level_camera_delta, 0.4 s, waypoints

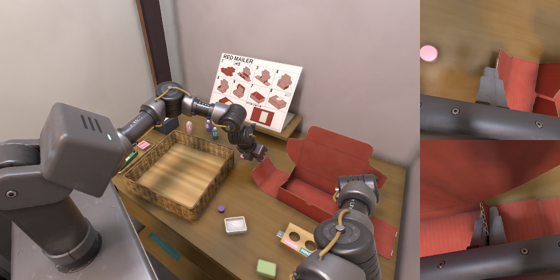R 483 731 512, 35 83 43, 78 0 -63, 2. L 181 685 720, 46 85 27, 74 -19 -64, 0. Base. Camera 751, -3 62 78, 100 5 0

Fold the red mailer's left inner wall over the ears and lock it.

R502512503502500499498 L488509512499501499500 B500500500
